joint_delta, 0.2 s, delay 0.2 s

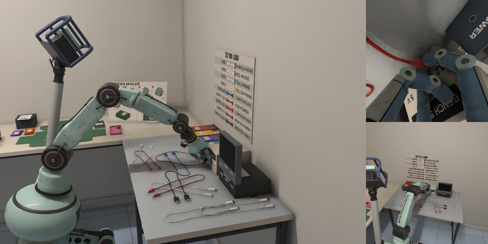R joints 9 25 84 17 29 -26, 670 -80 25, 51 3 -86, 85 9 51, 17, tips 0 26 97, 12 -4 137, -11 -4 137. Torso joints 74. Base. Camera 209 -1529 710, 22 93 -30, 97 -24 -2

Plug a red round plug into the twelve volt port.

R501499504504498495485t500502504i486504495m513504495 B500500500
